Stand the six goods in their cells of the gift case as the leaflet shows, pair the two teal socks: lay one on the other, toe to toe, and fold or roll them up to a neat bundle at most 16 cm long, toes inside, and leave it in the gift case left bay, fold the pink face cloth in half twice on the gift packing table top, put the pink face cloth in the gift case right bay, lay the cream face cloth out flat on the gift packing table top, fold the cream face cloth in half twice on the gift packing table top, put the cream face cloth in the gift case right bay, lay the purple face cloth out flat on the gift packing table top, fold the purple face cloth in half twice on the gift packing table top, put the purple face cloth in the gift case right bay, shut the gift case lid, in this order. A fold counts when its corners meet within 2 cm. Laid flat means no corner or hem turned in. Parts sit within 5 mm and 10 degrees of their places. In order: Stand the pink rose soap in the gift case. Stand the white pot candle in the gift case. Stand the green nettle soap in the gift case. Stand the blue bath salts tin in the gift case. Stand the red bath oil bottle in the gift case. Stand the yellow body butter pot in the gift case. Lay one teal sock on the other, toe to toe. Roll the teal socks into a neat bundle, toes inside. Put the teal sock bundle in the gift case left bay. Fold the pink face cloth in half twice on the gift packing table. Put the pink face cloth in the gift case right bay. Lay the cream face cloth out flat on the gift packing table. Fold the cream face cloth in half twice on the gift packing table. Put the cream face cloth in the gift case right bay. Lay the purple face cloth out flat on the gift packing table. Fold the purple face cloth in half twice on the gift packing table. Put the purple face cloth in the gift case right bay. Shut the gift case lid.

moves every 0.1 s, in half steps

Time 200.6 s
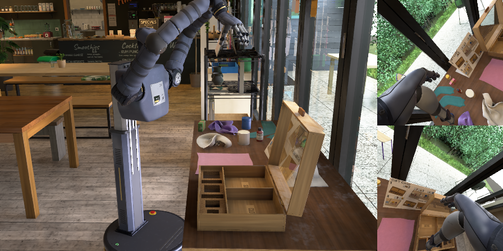C517 R549535671500600500590500456096t515488623i521606624m504606625r487607622l472604602e464533659 L554543772500600500410500543096t515512623i521394624m504394625r487393622l472396602e495532844

hold
B500500495
L500500500 B500500482
R500500498 L500500498 B500500464
R496500493 L499500494 B500500449
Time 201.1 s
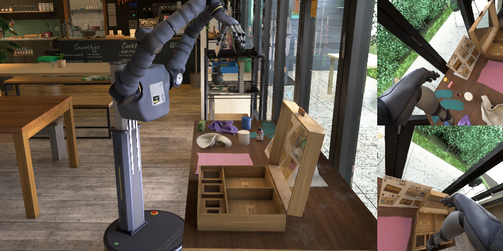C517 R543535663500600500587500450096t515488623i521606624m504606625r487607622l472604602e459533658 L556543763500600499413500550096t515512623i521394624m504394625r487393622l472396602e500532840

B500500439
B500500434
B500500435
B500500442
L501500502 B500500453
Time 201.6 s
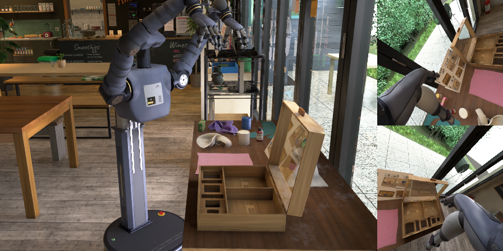C517 R518535638500600500573500431096t515488623i521606624m504606625r487607622l472604602e436533653 L554543733500600500427500568096t515512623i521394624m504394625r487393622l472396602e518531821

L501500502 B500500468
B501500486
R505500504 L501500506 B508500498
B521500501
B536500501
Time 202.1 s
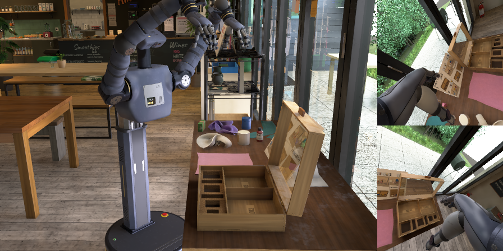C517 R515534633501600500570499428096t515488623i521606624m504606625r487607622l472604602e434533650 L555542727500600499430501571096t515512623i521394624m504394625r487393622l472396602e525532813

B548500500
R509508483 B554500500
B552500500
B545500500
B533500500
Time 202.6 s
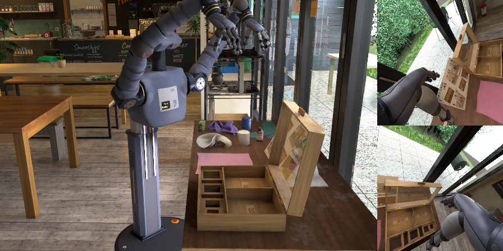C517 R537535611500600500570501428096t515488623i521606624m504606625r487607622l472604602e452533631 L577543704499600500430499571096t515512623i521394624m504394625r487393622l472396602e544532794

L490494511 B517500500
B504500503
B499500512
B499500524
R504500502 L502500503 B500500536
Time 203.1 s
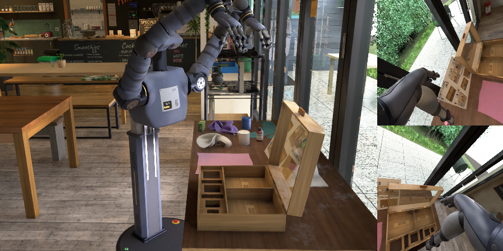C517 R543534614500600500573500432096t515488623i521606624m504606625r487607622l472604602e458533628 L578542710500600500426500568096t515512623i521394624m504394625r487393622l472396602e544532794

B500500546
B500500555
R500500504 L500500504 B500500562
B500500568
B499500573
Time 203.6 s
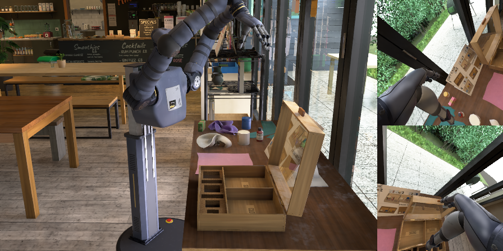C517 R567535638500600500587500450096t515488623i521606624m504606625r487607622l472604602e480533632 L580543739500600500413500549096t515512623i521394624m504394625r487393622l472396602e528532812

B500500577
R502500500 B500500579
B500500579
B500500577
B500500573
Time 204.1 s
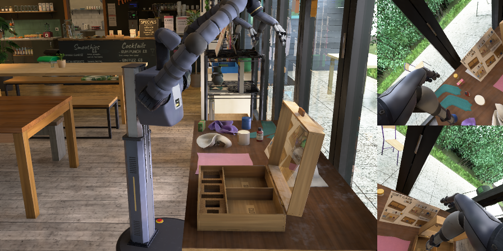C517 R588535675500600500597500478096t515488623i521606624m504606625r487607622l472604602e506533644 L571543775500600500402500522096t515512623i521394624m504394625r487393622l472396602e500532830

B500500568
B500500561
B500500553
B500500544
B500500534
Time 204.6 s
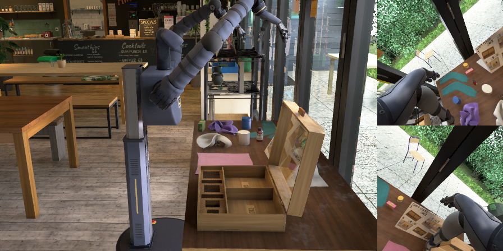C517 R596535704500600500600500498096t515488623i521606624m504606625r487607622l472604602e523533658 L559543798500600500400500502096t515512623i521394624m504394625r487393622l472396602e477532838

R499498496 B500500523
L501500496 B500500511
R500500494 L502500494
hold
hold
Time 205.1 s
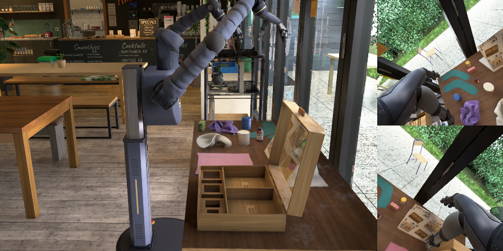C517 R597535708500600500600500501096t515488623i521606624m504606625r487607622l472604602e526533660 L557543801500600500400500499096t515512623i521394624m504394625r487393622l472396602e472532839

hold
hold
hold
Lr500503501
Li501500500m501500500r500525500l501510505
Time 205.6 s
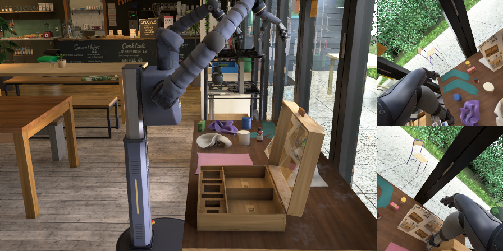C517 R597535708500600500600500501096t515488623i521606624m504606625r487607622l472604602e526533660 L557543801500600500400500499096t515512623i521394624m504394625r487395622l472396602e472532839

Li502500500m502500500r501555484l504540505
Lr502560458l507563484
Li502500500r502540445l506553458
Lr501514460l503526456
Lr501502483l501504471
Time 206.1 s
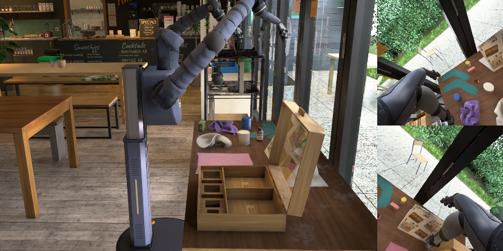C517 R597535708500600500600500501096t515488623i521606624m504606625r487607622l472604602e526533660 L557543801500600500400500499096t515512623i524395624m506394625r489460568l478462567e472532839

Lr501500496
hold
Rr500498500 Lr500500499l500500498
Ri501500500m501500500r500475500l501490505
Ri502500500m502500500r501445484l504460505
Rr502440459l507437484
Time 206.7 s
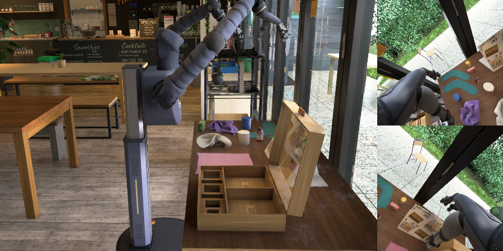C517 R597535708500600500600500501096t515488623i522605624m505606625r488580621l473592608e526533660 L557543801500600500400500499096t515512623i524395624m506394625r490460566l478461560e472532839

Ri502500500r502460446l506447458
Rr501486460l503474456
Rr501498482l501496471
hold
Rr501500498
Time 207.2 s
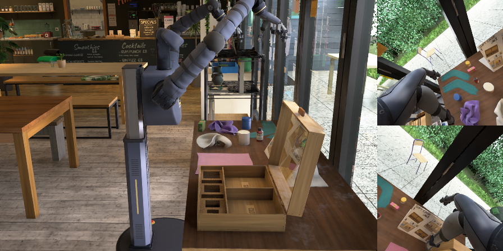C517 R597535708500600500600500501096t515488623i524605624m506606625r490540567l479539562e526533660 L557543801500600500400500499096t515512623i524395624m506394625r490460566l478461560e472532839

Rr500500499l500500498 L499500504
L498498514496498499500
L495498528492498498500
L493500542489498495500e480520521
L492500554485496494500e472526526
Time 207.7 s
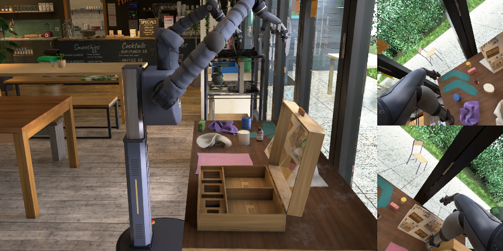C517 R597535707500600500600500501096t515488623i524605624m506606625r490540566l478539560e526533660 L556543806502600495400502497096t515512623i524395624m506394625r490460566l478461560e470535842

L489504563481496493500e472538534
L488510569479496492500e473548540
L490516576475498493500e472558542
L491524580471500492500e475566545
L495534579470502490500e479578546
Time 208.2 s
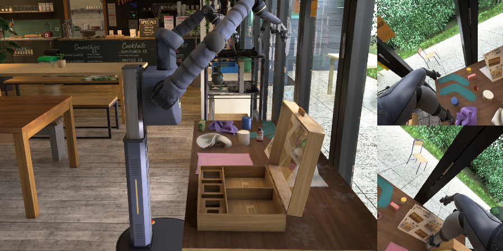C517 R597535708500600500600500501096t515488623i524605624m506606625r490540566l478539560e526533660 L554546825509596473400508494096t515512623i524395624m506394625r490460566l478461560e462549853

L501546575468504489500e488588546
L509558565465506491500e499594543
L521568551467508493500e512598539
L535582538469508494500e529600533
L550594524469508498500e539604525
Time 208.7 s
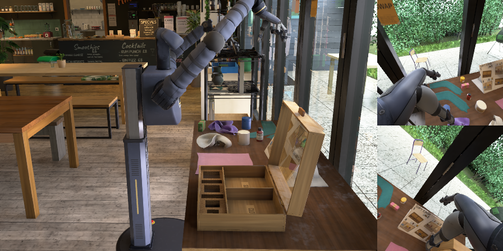C517 R596535708500600500600500501096t515488623i524605624m506606625r490540566l478539560e526533660 L558562840514581444401514496096t515512623i524395624m506394625r490460566l478461560e464575865

L564608507474506503500e555600519
L580622488483504510500e571596507
L589636468491502518500e583590498
L596646449498500524500e593582486
L597646431508500525500e596570476
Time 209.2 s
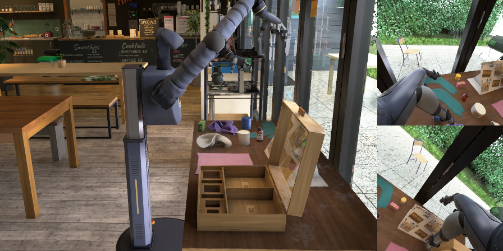C517 R597535708500600500600500501096t515488623i524605624m506606625r490540566l478539560e526533660 L580597834503573431400502498096t515512623i524395624m506394625r490460566l478461560e484601865

L593644417516500525500e598560466
L586632403520500524500e601550457
L579616393526502519500e598538450
L570598386532502513500e594528444
L562580384535504507500e589518439
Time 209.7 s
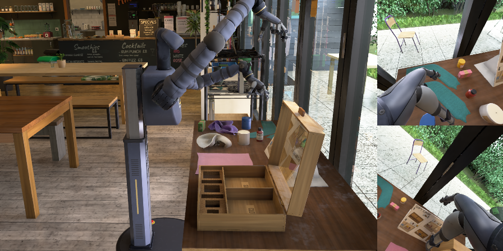C517 R597535708500600500600500501096t515488623i524605624m506606625r490540566l478539560e526533660 L600629811486582445401483499096t515512623i524395624m506394625r490460566l478461560e511614853

L555564387535504501500e584510436
L548548391535506495500e575502437
L540536397534506490500e566496439
L536522406532506488500e560490439
L529512415530506487500e551490441
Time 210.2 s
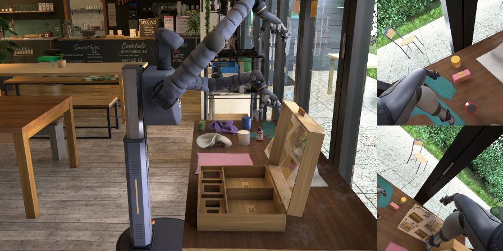C517 R597535708500600500600500501096t515488623i524605624m506606625r490540566l478539560e526533660 L613644782485596475401485499096t515512623i524395624m506394625r490460566l478461560e532614835

L524506426526506486500e544490445
L520502435523504485500e533490455
L515498446518504486500e527490462
L510498457513504489500e520490470
L508496469508504492500
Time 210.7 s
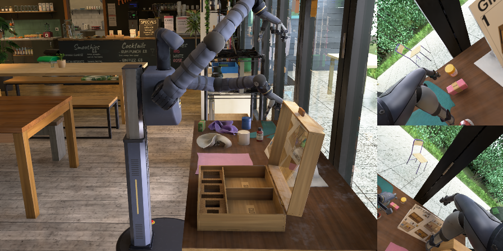C517 R597535708500600500600500501096t515488623i524605624m506606625r490540566l478539560e526533660 L620645764498600498400498503096t515512623i524395624m506394625r490460566l478461560e541611823

L505498483505502495500
L502498494
hold
hold
L502504499t500498501i500504501m500502500
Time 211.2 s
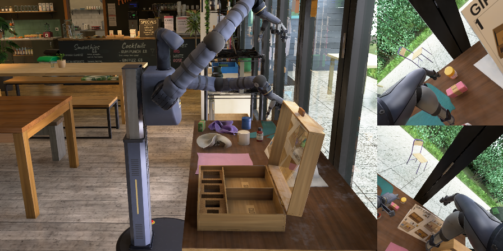C517 R597535708500600500600500501096t515488623i524605624m506606625r490540566l478539560e526533660 L621644762500600500400500503096t515512623i524395624m506394625r490460566l478461560e542610821

L505510497500502500500t500490501i500514501m500511500
L509518496t500489501i500514501m500512500
L512524495t500486501i500512500m500512500
L516530494t500488500i500510500m500512500
L518534495501502498500t500488500i500511500m500512500
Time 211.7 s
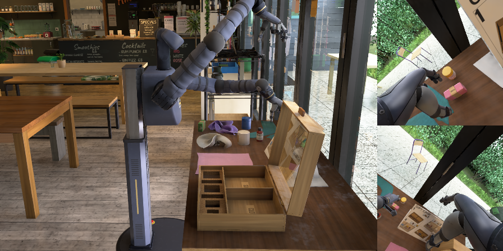C517 R597535708500600500600500501096t515488623i524605624m506606625r490540566l478539560e526533660 L624651761500600500400500505068t515495625i524414626m506411625r490460566l478461560e542613819

L519534493t500489500i500504500m500512500
L519534493t500495500i500504500m500505500
L516536494500502500500t500496500i500503500m500504500
L514538495t500499500i500502500
L509538498t500490499i499506499m500506499r500499498l501499498
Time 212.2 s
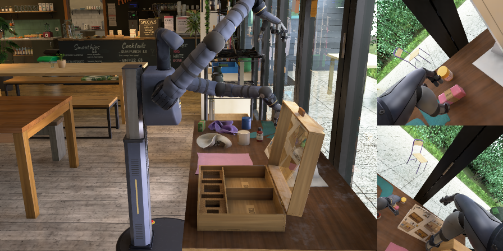C517 R597535708500600500600500501096t515488623i524605624m506606625r490540566l478539560e526533660 L628660759500600500400500506052t515487624i524420626m506420625r490460566l478461560e543617814

L504538499t500498500i500502500m500502500r500499500l501500500
L501540498t499500500i500500499m500499500
L500540500t500504500i500498500r500500501l500500501e497512497
L500534500i500498500
L500526500t500501500
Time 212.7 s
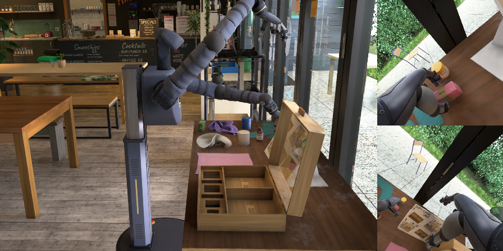C517 R597535708500600500600500501096t515488623i524605624m506606625r490540566l478539560e526533660 L629671759500600500400500506050t515486624i523421625m506420625r490459566l479461560e542620813

L498518499
L499512502
hold
hold
hold
Lt500495500i500505500m500505500
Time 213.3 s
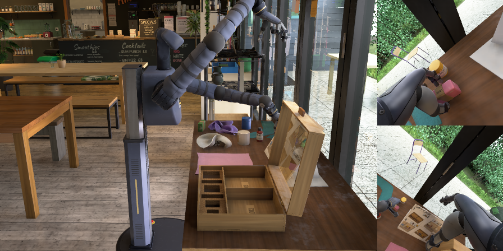C517 R597535708500600500600500501096t515488623i524605624m506606625r490540566l478539560e526533660 L629673759500600500400500506050t515486624i524420625m506420625r490459566l479461560e542622812

hold
Lt500495500i500505500
Lt500496500i500505500m500505500
Lt500496500i500505500m500505500
Lt500496500i500505500
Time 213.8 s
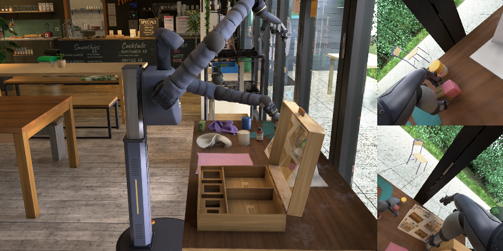C517 R597535708500600500600500501096t515488623i524605624m506606625r490540566l478539560e526533660 L629673759500600500400500506036t515479624i523428625m506428625r490459566l479461560e542622812

Lt500496500i500505500m500505500
Lt500496500i500505500m500505500
Lt500496500i500505500
Lt500496500i500505500m500505500
Lt499500500i500501500m500505500
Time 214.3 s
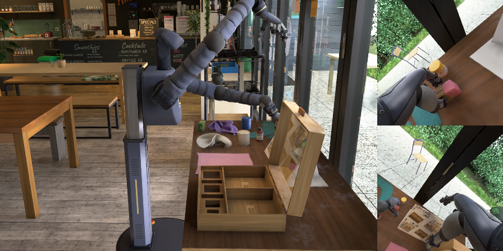C517 R597535708500600500600500501096t515488623i524605624m506606625r490540566l478539560e526533660 L629673759500600500400500506026t515475625i524435626m506434626r490459566l479461560e542622812

Lt500498500i500501500m501500500
Lt501489497i499504498m500503498r500500499l500500499
Lt502481495i499508498m500506497r500500497l500500497
Lt502477493i499511497m499510496l501500497
Lr500500497
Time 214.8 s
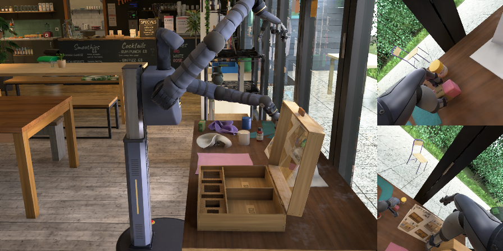C517 R597535708500600500600500501096t515488623i524605624m506606625r490540566l478539560e526533660 L629673759500600500400500506023t515473624i524435625m506435625r490459563l479461557e542622812

Li498512497m500510496r500500497l501499497
hold
Lr500500497
Lr500500497l500500498
hold
L498492499i499511496r500499497l500500498
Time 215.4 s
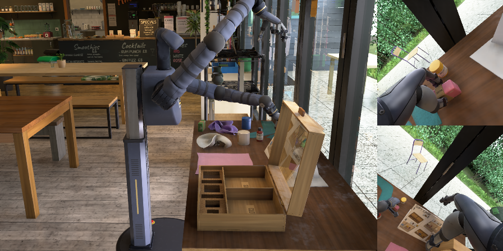C517 R597535708500600500600500501096t515488623i524605624m506606625r490540566l478539560e526533660 L629673759500600500400500506023t515473624i523436626m507435625r490460559l479460553e542622812

L498480499
L500462500
L501444498r499499499l500499499
L500426500
L498414501
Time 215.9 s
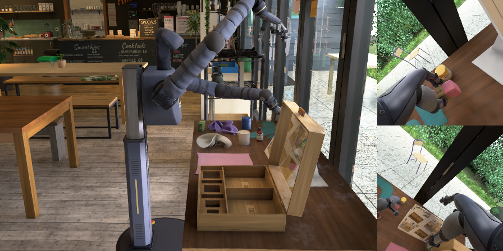C517 R597535708500600500600500501096t515488623i524605624m506606625r490540566l478539560e526533660 L629661759500600500400500506023t515473624i524436625m507435625r490458557l478459552e543617814

L485416510500502500500m499510496r500499499l500499499e499460527
L464430527500506500500
L446452546500508500500
L435474555500510500500
L428488559499510502500
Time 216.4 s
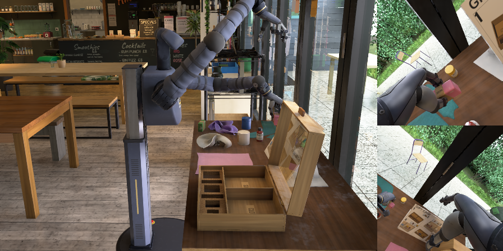C517 R597535707500600500600500501096t515488623i524605624m506606625r490540566l478539560e526533660 L620646766501600500401501511023t515473624i524436625m506435625r490457556l478458551e538611827

L426492561499510502500
L428492559499510502500
L428492559499510502500
L428492559499510502500e427486570
L426494561499510502500e422480566
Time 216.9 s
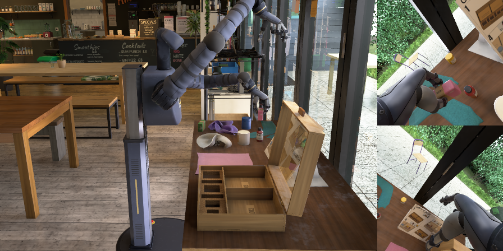C517 R597535708500600500600500501096t515488623i524605624m506606625r490540566l478539560e526533660 L599643784501600500402501521023t515473624i524436625m506435625r490457556l478458551e520610847

L426492561499510502500
L428490559499510502500
L428492559500510500500
L428492559500510500500
L426490559499510502500
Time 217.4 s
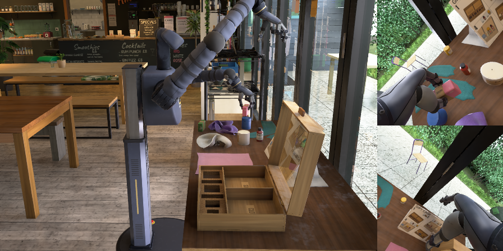C517 R597535708500600500600500501096t515488623i524605624m506606625r490540566l478539560e526533660 L581641798501600500404501529023t515473624i524436625m506435625r490457556l478458551e497603862

L428490559499510502500
L434492555499510502500
L444492547499508502500
L460494535500506500500
L473496522
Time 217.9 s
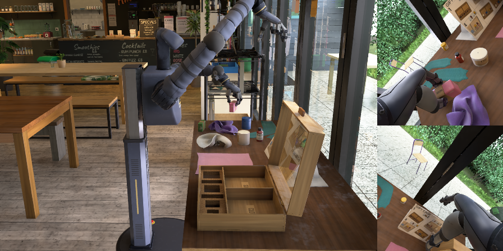C517 R596535708500600500600500501096t515488623i524605624m506606625r490540566l478539560e526533660 L563639814501600500407501537023t515473624i524436625m506435625r490457556l478458551e473593867

L484498512
hold
hold
hold
R500500500
R501502504502500501500 Lt503478493
